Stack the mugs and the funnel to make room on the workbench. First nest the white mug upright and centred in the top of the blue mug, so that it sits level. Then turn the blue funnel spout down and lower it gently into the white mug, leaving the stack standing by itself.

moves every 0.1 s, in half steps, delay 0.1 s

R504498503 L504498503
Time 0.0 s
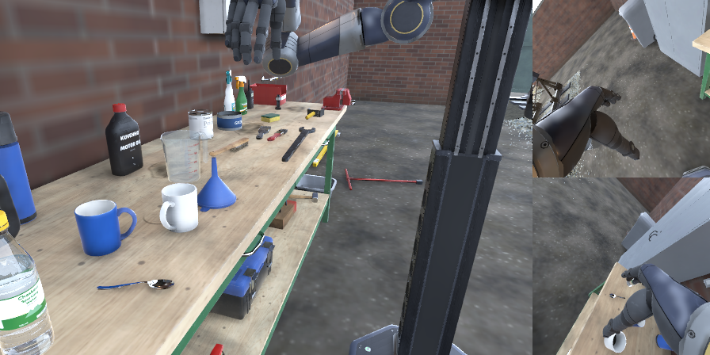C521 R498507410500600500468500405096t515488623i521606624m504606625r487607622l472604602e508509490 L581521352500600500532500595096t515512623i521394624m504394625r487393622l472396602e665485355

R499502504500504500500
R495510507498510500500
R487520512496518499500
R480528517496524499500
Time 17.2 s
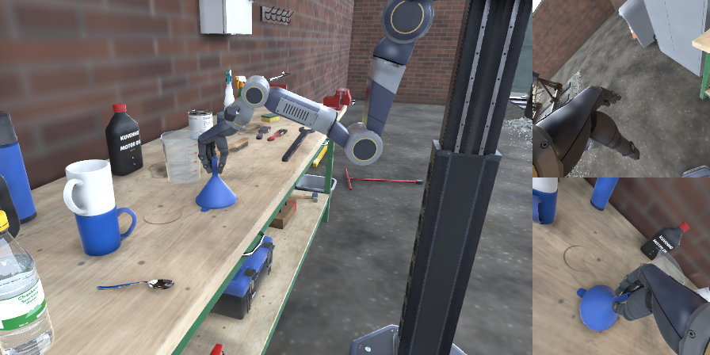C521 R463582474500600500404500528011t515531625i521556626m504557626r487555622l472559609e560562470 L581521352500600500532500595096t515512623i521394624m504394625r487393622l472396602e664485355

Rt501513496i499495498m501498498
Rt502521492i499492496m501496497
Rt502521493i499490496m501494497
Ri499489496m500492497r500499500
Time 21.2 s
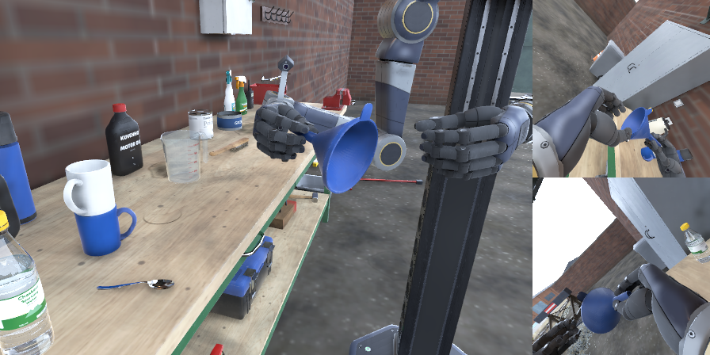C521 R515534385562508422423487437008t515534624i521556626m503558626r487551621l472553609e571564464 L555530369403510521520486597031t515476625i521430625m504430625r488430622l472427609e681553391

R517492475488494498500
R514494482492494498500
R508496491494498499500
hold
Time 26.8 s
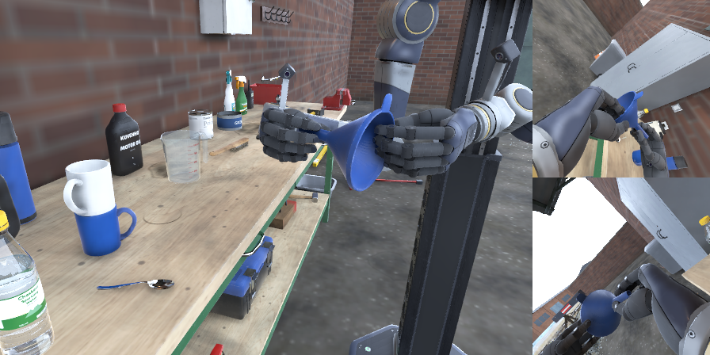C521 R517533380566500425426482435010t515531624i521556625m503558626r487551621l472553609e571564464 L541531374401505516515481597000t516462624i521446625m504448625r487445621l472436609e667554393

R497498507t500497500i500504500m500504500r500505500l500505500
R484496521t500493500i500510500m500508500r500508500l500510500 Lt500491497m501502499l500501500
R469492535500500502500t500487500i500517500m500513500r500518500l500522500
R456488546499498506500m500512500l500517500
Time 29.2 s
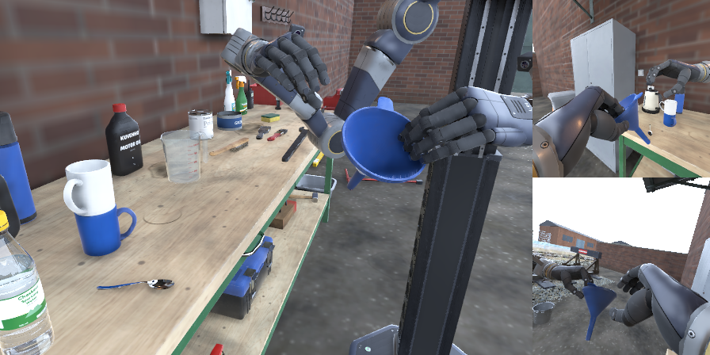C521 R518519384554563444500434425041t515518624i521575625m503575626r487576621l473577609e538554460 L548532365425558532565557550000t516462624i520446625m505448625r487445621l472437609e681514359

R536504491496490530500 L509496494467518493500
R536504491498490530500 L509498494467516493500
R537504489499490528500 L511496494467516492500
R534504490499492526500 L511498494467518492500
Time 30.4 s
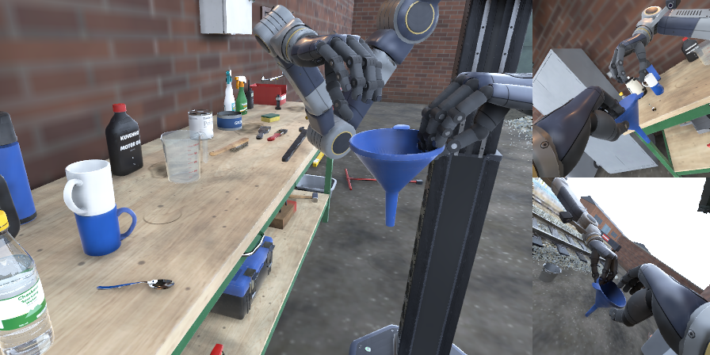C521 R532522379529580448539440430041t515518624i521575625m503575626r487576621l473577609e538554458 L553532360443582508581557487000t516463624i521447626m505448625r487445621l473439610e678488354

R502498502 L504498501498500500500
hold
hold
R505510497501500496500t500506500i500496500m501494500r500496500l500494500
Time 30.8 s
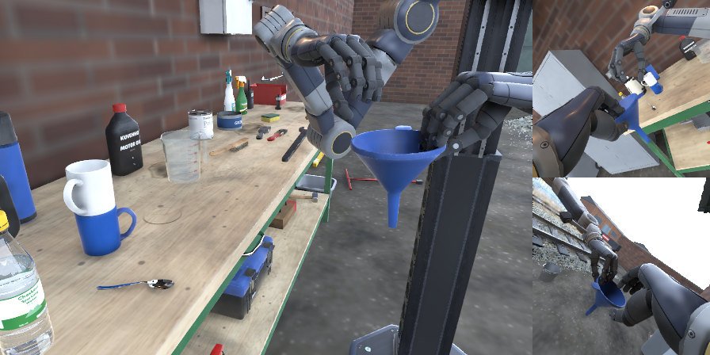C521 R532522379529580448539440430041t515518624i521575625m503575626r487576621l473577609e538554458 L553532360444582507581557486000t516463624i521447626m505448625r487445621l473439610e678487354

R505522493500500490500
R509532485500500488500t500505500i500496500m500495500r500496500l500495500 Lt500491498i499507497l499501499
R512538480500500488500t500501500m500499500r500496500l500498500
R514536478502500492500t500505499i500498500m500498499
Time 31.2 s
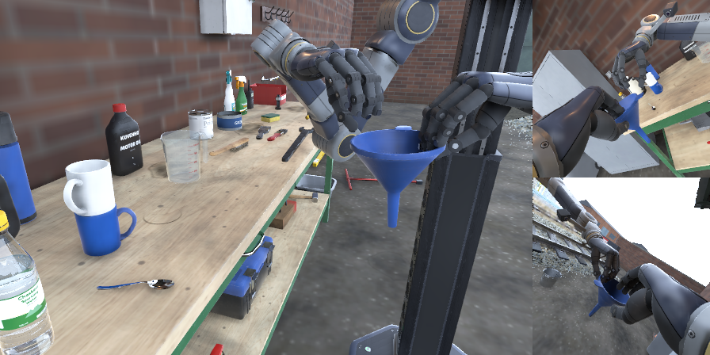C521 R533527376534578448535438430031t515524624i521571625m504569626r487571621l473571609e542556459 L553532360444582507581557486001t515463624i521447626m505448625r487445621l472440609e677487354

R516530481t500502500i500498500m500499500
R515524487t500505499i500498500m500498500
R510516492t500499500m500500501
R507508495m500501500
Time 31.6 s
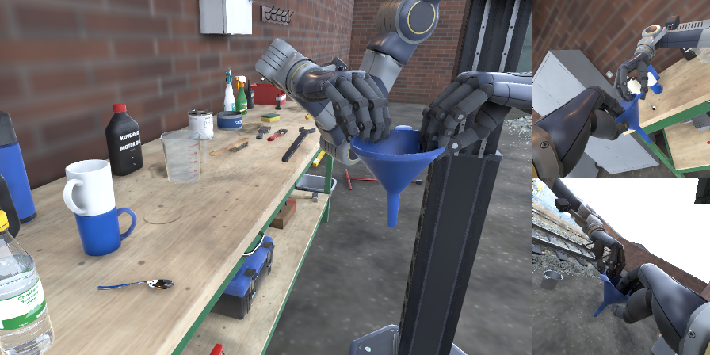C521 R536534372537578449533438429025t515528624i521568625m504567625r487569621l473571609e546558458 L553532360444582507581557486000t515463624i520447626m505448625r487445621l472440609e677487354

Rm500501500
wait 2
Rt500504500i500496500m500495500r500496500l500495500
hold
Ri500496500m500494499r500496500l500495500
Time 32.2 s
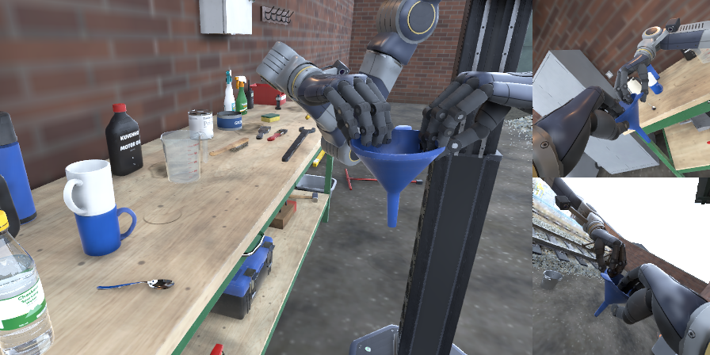C521 R536535371536578449533438429025t515527624i521567625m504567626r487568621l473570609e547559458 L553532360444582507581557486000t515463624i520447626m505448625r487445621l472440609e677487354

Rt500503500i500496500m500494499r500496500l500495500
Rt500503500i500496500m500495500r500496500l500495500
Ri500496500m500496500r500496500l500495500
Rt499503500i500495500m500496500r500496500l500495500
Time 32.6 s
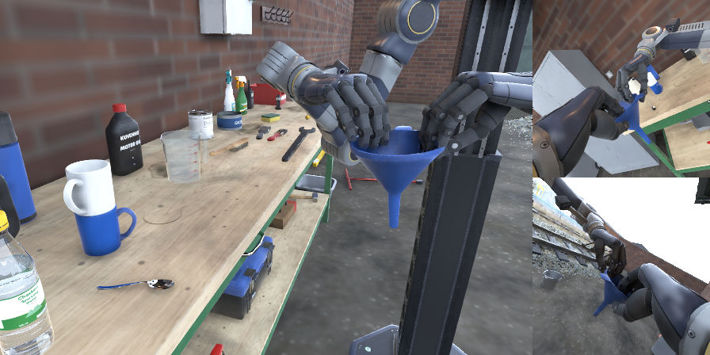C521 R536535371536578449533438429014t516531624i521562625m504559625r487562621l472563609e547559458 L553532360444582507581557486000t515463624i520447626m505448625r487445621l472440609e677487354

Rt499503500i500495500m500495500r500496500l500495500
Rt500504500i500495500r500496500l500495500
Rt500504500i500495500m500495500r500496500l500495500
Rt500504500i500495500r500496500
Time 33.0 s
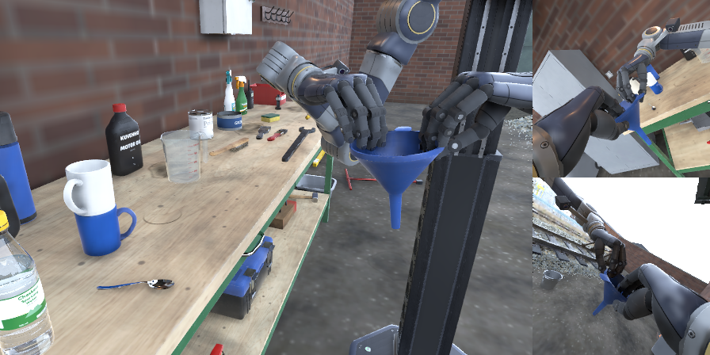C521 R536534371536578449533438429005t515535624i521556625m504554625r487557621l472557609e547558458 L553532360444582507581557486000t515463624i520447626m505447625r487445621l472440609e677487354

Rt500504500i500495500r500496500
Rt500503499i500498499m500500499r500492500l501495500
Rt501509497i499495498m500499499r500499500
Rt502515494i499492496m500497498r501497499
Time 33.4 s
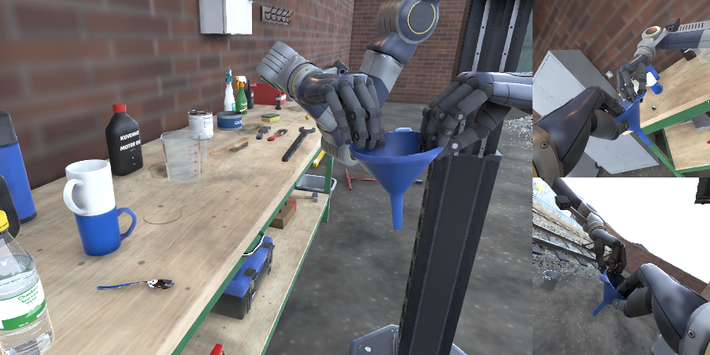C521 R536534371536578449533438429001t515536625i521553627m504551625r487553622l472553609e547558458 L553532360444582507581557486001t515463624i520447626m505447625r487444621l472440609e677487354

Rt502518493i499494496r501497499l500499500
Rt501519494i499493497m500496499r500498499
Lt500496499i500503499m500501500
Rt501516495i500491497r500497499 L502498502500498500500t499500500i500501500m500499500r500499500
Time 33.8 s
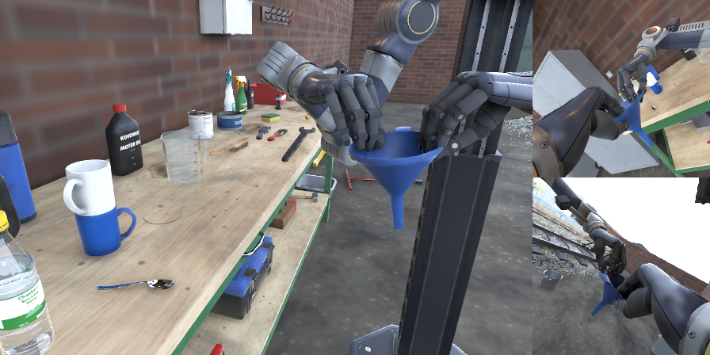C521 R536535371536578449533438429000t516537624i521552626m504550624r487552622l472550609e547558458 L553532360444582507581557486001t515463624i520447626m505447625r487444621l472440609e677487354

Rt501516494i500490496m501496498 L501498504t500502500i500499500m500498500r500498500l500498500
Lt500503500i500497500m500497500r500497500l500497500
Rt500511496i499493497m500497499 Lt500503500i500496500m500496500r500496500l500495500
L504500503t500507500i500491500m500491500r500492500l500492500
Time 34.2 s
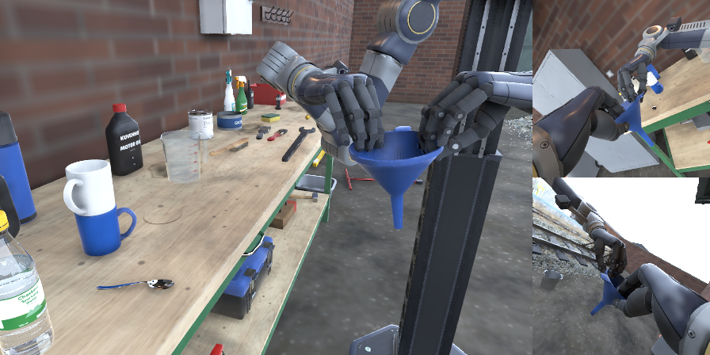C521 R536535372536578449533438429000t516538624i521552626m504549624r487552622l472549609e547559458 L553532360444583507582556487005t515465625i520445626m505445625r487442621l472438609e677486354

L508492502t500514500i500486500m500489499r500485500l500485500
Rt500512496 L516480499t500512500i500486500m500488500l500489500
L529462499m500489500l500495500e526480503
L539448497
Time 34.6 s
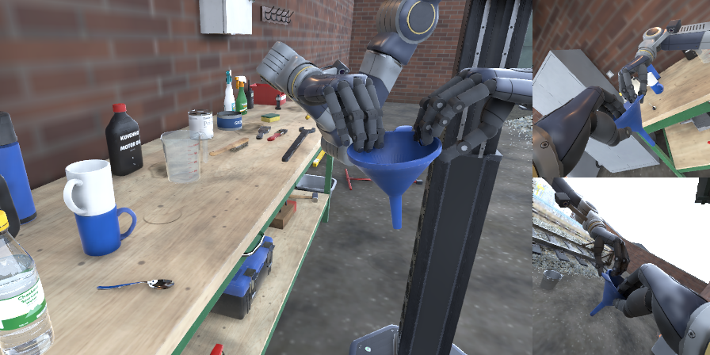C521 R536535371536578449533438429000t516537624i521553626m504549625r487551622l472549609e547558458 L554530360444582507581557487029t515477625i520431626m505434625r487429622l472424609e679485355

R495496505500504500500 L554446496
R480492508500510500500 L570456497
R463488513500516500500 L578472497
R448484518502522502500e490490510 L572482498
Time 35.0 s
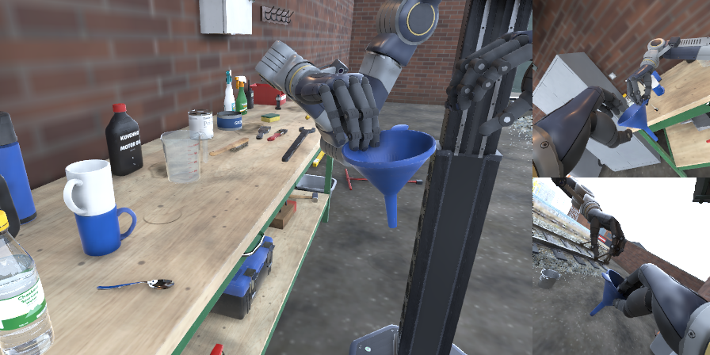C521 R535534372535578448532438428000t516537624i521553626m504549625r487551622l472549609e547559459 L563521359444582506581557487037t515479625i520427626m504427625r487426621l472424609e690477357

R432480523504530503500 L559490499
R420478525504534501500 L545494501
R413478526504536501500t499512496r501497499 L531496500
R411478525504536503500
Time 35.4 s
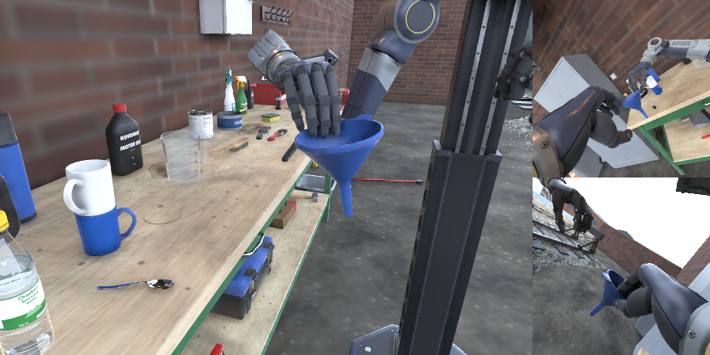C521 R519530376523579443516440422000t516537624i521553626m504549625r487551622l472549609e544557461 L578518358444582506581557487038t515480625i520427626m504427625r487426621l472424609e702476361

R411476525504538503500
R411476525504538503500
R413478526504538503500
R415480528504538503500e474484509
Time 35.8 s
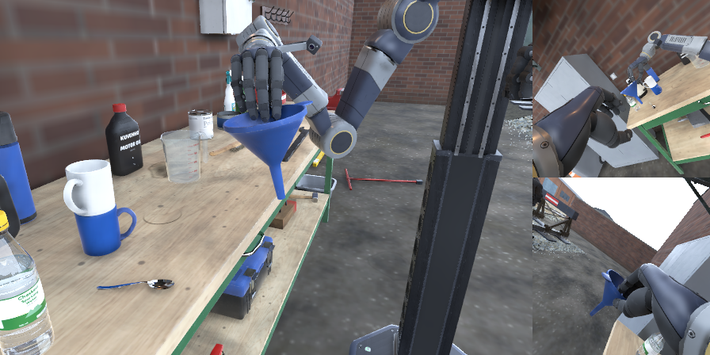C521 R498526381505581442494442419000t515537624i521553626m504549625r487551622l472549609e539554461 L579517358444582507581557487038t515480625i520427626m504427625r487426621l472424609e704476361

R417480529504538503500t498512496
R419482529504536503500t498514495i500492497m501497498
R421486529504536503500t499515495i500491497
R424490532503538505500t499516494m501496498
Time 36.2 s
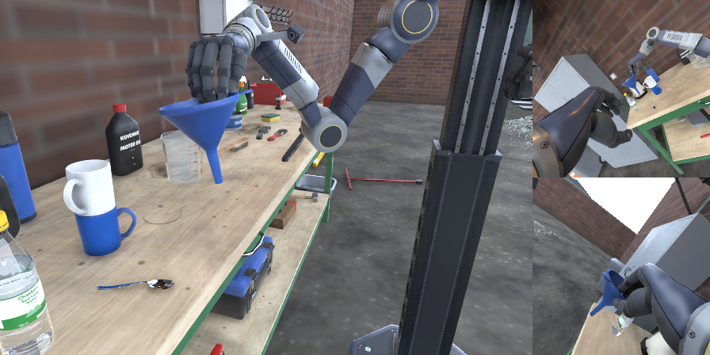C521 R481522386490583445475444421000t515537624i521553626m504549625r487551622l472549609e533551463 L579517358444582507581557487038t515480625i520427626m504427625r487426621l472424609e704476361

R428494535503538505500r500497498
R432500536504538503500 L504498503
R433502538504538503500
R435504538504536503500
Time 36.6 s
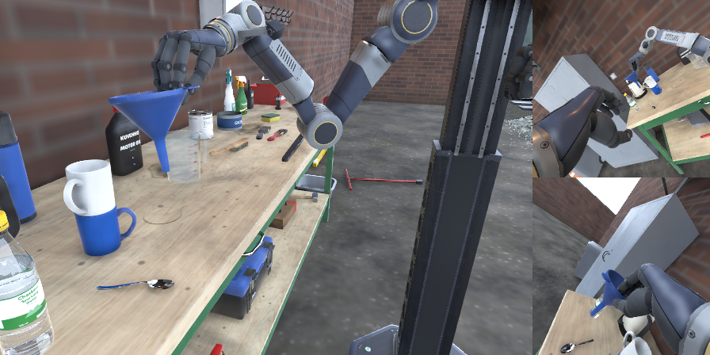C521 R461521394472584453452446431000t515537624i522553626m505549624r487551622l472549609e531549463 L579517358444582507581557487038t515480625i520427626m504427625r487426621l472424609e704476361

R435506538504536503500
R437506539506538503500e492494500
R437506539506538503500
R437506541504536503500
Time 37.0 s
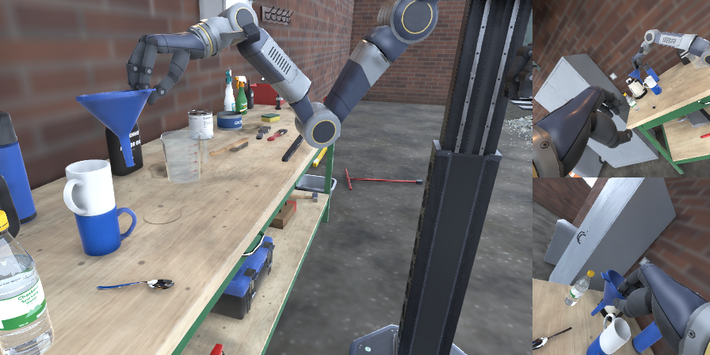C521 R446523403460585466436447445000t515537624i522553626m505549624r487551622l472549609e530548462 L579517358444582507581557487038t515480625i520427626m504427625r487426621l472424609e704476361

R440506535504534503500
R447504532504532503500
R454504528504528503500
R463502523502522502500
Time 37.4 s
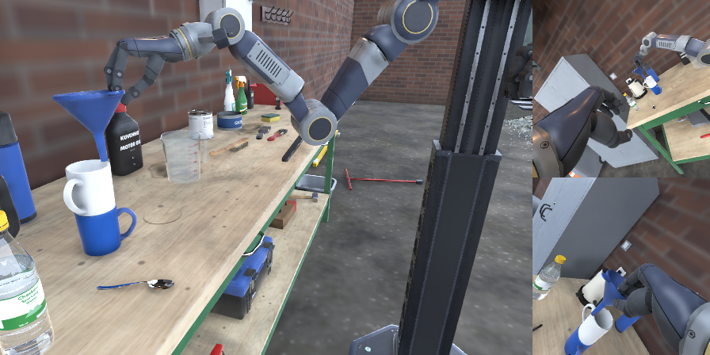C521 R432525411451585480424448461000t515537624i522553626m505548624r487551622l472549609e527546460 L579517358444582507581557487038t515480625i520427626m504427625r487426621l472424609e704476361

R472502519502518502500
R481502515502514502500
R490498510
R497496506
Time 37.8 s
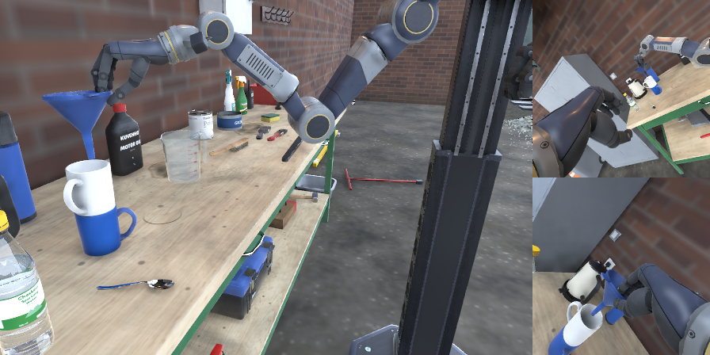C521 R424526415448585488420447472000t515537624i522553626m505548624r487551622l472549609e525545458 L579517358444582507581557487038t515480625i520427626m504427625r487426621l472424609e704476361

R502496502500502500500
hold
hold
R504512501502500502500
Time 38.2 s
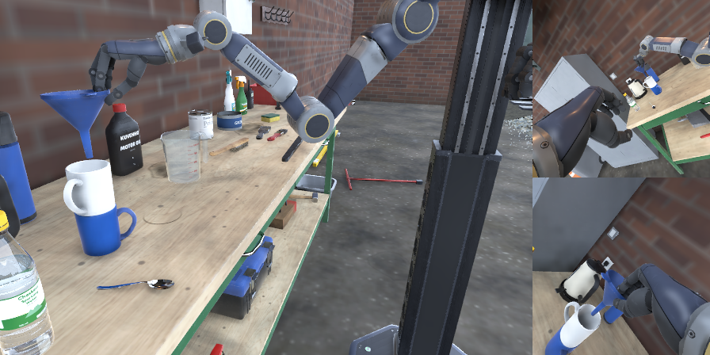C521 R424526415448585489420447473000t515537624i522553626m505548624r487551622l472549609e525544458 L579517358444582507581557487038t515480625i520427626m504427625r487426621l472424609e704476361

R504528499503500505500
R503542494505500505500
R503550494505500505500
R503556496503500505500
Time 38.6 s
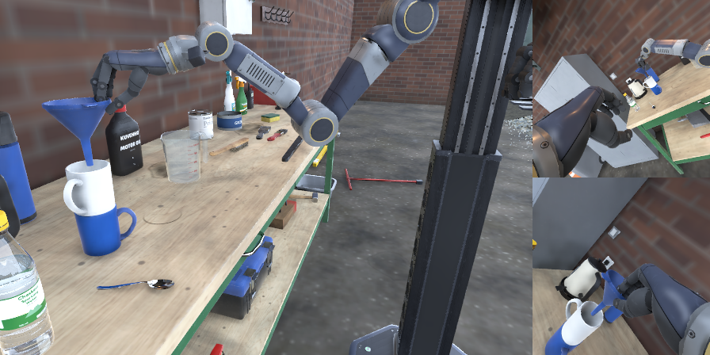C521 R423531415446584491421446472000t515537624i522553626m505548624r487551622l472549609e528547458 L579517358444582507581557487038t515480625i520427626m504427625r487426621l472424609e704476361

R505558497503500505500
R504554499501500504500
R504548501499500504500i498490496m500497499r501497499
R504538503
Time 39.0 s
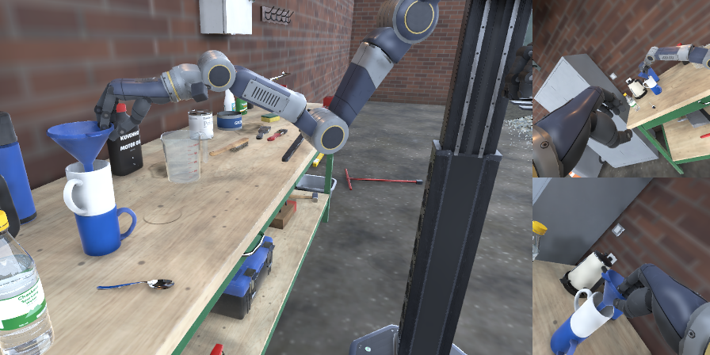C521 R424542414444582493422444470000t515537624i522553626m505548624r487551622l472549609e534552458 L579517358444582507581557487038t515480625i520427626m504427625r487426621l472424609e704476361

R504528503500500502500
R504520503
R504514501
R504506501
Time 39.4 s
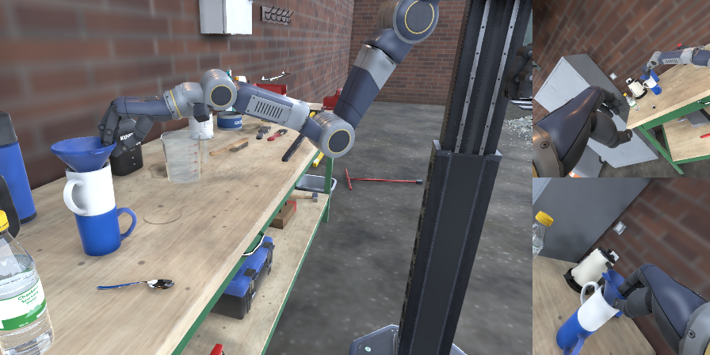C521 R424551414442581493423443471000t515538624i520553626m505549624r487550622l472549609e538554459 L579517358444582507581557487038t515480625i520427626m504427625r487426621l472424609e704476361

hold
hold
hold
R501496504500498502500t499508497i500495498m500498499r500498499
Rt500499500i500499500m500499500r500499500
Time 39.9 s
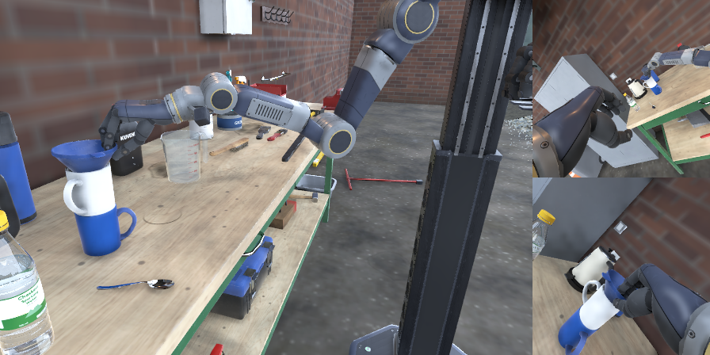C521 R424552414442581493423443471000t515538624i520553626m505549624r487550622l472549609e538554459 L579517358444582507581557487038t515480625i520427626m504427625r487426621l472424609e704476361

R504498503500498500500t500499500i500502500m500502500r500502500l500502500
Rt500498500i500503500m500503500r500503500l500503500
Rt500497500i500504500m500505500r500504500l500505500
R504496501t500493500i500510500m500511500r500513501l500512500
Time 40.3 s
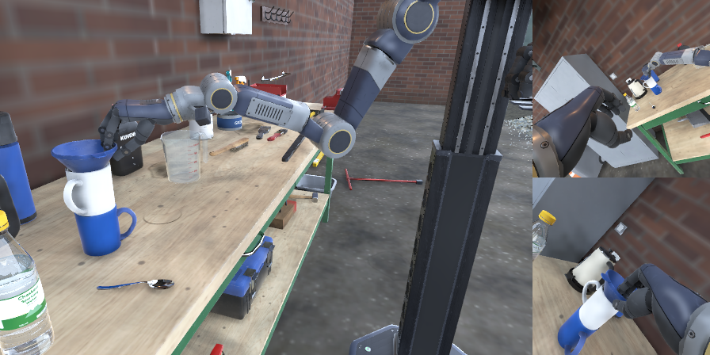C521 R424552414442581492424443470002t515535625i520554626m504550625r487552622l472551609e538554459 L579517358444582507581557487038t515480625i520427626m504427625r487426621l472424609e704476361

R510486502t500486500i500514500m500514500r501515499l500517500e499500506
R520472504t500479500i500517500m500523501r501523499l500524500
R531458508t500475500i500521500m500523501r500524499l498525500
R543448508t500474499i501527499m500525501r500527500l499524498
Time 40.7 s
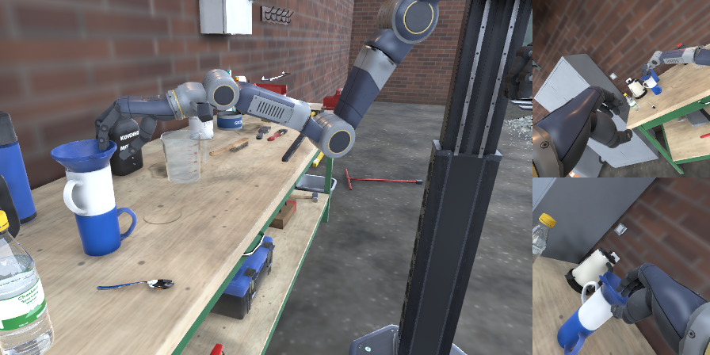C521 R425550414442581492424443470031t515521625i520569626m504567625r488570622l472570610e538554460 L579517358444582507581557487038t515480625i520427626m504427625r487426621l472424609e704476361

R557442513t500477499i501527499m500526501r500527500l500520495
R570442518t500484499i500519499m500523500r500517500l502513495
R575450521t500491498m500515499r500509499l501508496
R573460522t500497499i500504499r500504500l500507496
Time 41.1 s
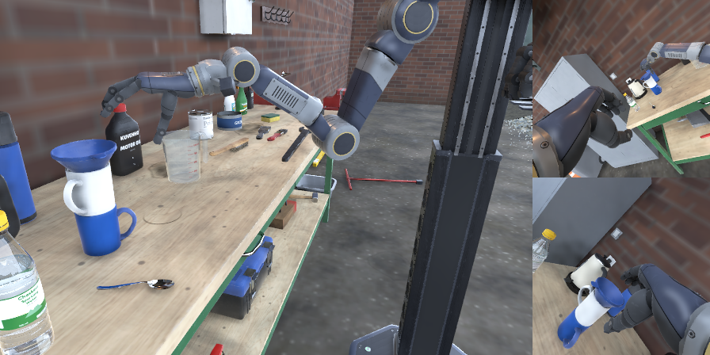C521 R437538417442581492424442470095t515491624i521602625m504600627r488603622l472597606e542556461 L579517358444582507581557487038t515480625i520427626m504427625r487426621l472424609e704476361

R563468521r500503500l499505497
R553474519
R542482516
R532486512
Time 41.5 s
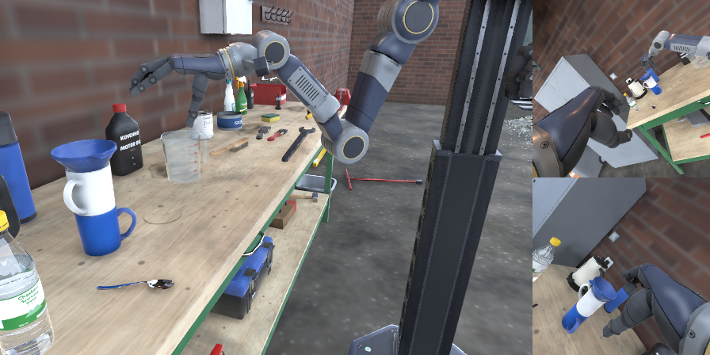C521 R449531421442581492424442470096t515488623i521605624m504606625r487607622l472601604e548559462 L580517358444582507581557487038t515480625i520427626m504427625r487426621l472424609e704476361

R519492508
hold
hold
hold
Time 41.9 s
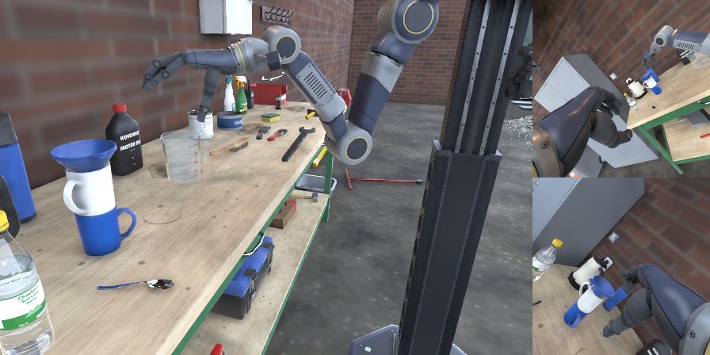C521 R455529422442581492424443470096t515488623i521605624m504606625r487607622l472601604e549559462 L580517358444582507581557487038t515480625i520427626m504427625r487426621l472424609e704476361

hold
hold
hold
hold
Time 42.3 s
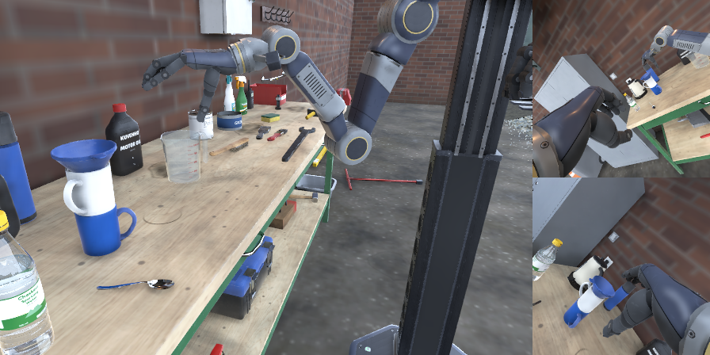C521 R455529422442581492424443470096t515488623i521605624m504606625r487607622l472601604e549559462 L579517358444582507581557487038t515480625i520427626m504427625r487426621l472424609e704476361

hold
hold
hold
hold
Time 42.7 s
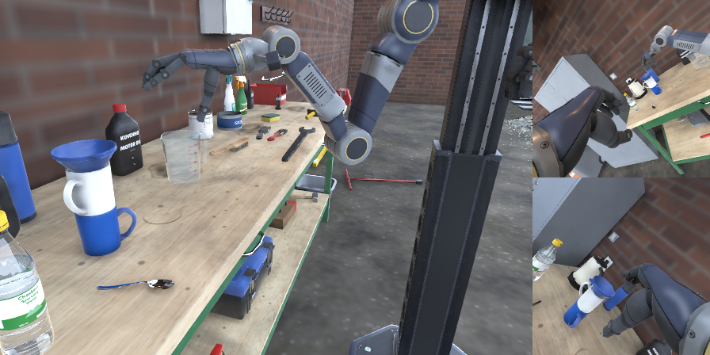C521 R455529422442581492424443470096t515488623i521605624m504606625r487607622l472601604e549559462 L579517358444582507581557487038t515480625i520427626m504427625r487426621l472424609e704476361

done
